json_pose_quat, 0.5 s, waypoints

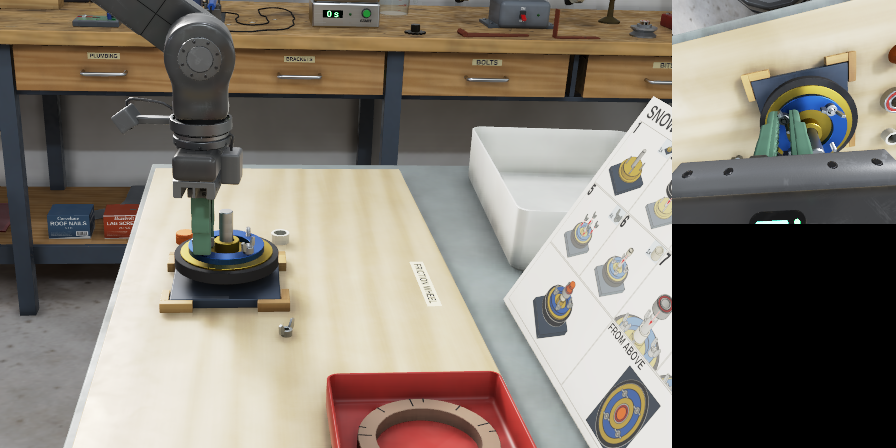R 504 -28 82, 0 0 -100, 9 100 0, 11. Base. Camera 581 -1016 500, 7 93 -37, 100 -7 4
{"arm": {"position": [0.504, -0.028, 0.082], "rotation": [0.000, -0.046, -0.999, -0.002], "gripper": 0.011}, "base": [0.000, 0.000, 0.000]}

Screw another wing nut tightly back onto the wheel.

{"arm": {"position": [0.504, -0.028, 0.081], "rotation": [0.000, -0.422, -0.907, -0.001], "gripper": 0.000}}
